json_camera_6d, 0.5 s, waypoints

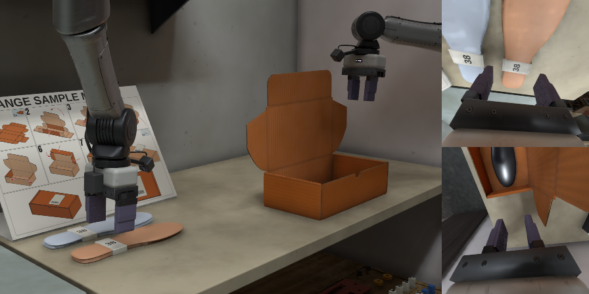R 358 -131 1455, -7 99 10, -72 -12 68, 35. L -204 135 1051, -5 99 13, 73 13 -67, 76. Base. Camera 1193, -1 -98 -20
{"right": {"position": [0.358, -0.131, 1.455], "rotation": [-0.692, 0.024, -0.722, -0.719, -0.121, 0.685], "gripper": 0.035}, "left": {"position": [-0.204, 0.135, 1.051], "rotation": [0.683, -0.066, 0.728, 0.729, 0.125, -0.673], "gripper": 0.076}, "base": [0.000, 0.000, 0.000]}

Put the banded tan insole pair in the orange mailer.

{"right": {"position": [0.358, -0.131, 1.456], "rotation": [-0.692, 0.024, -0.722, -0.719, -0.121, 0.685], "gripper": 0.035}, "left": {"position": [-0.207, 0.179, 1.054], "rotation": [0.693, -0.057, 0.719, 0.719, 0.133, -0.682], "gripper": 0.076}, "base": [0.000, 0.000, 0.000]}
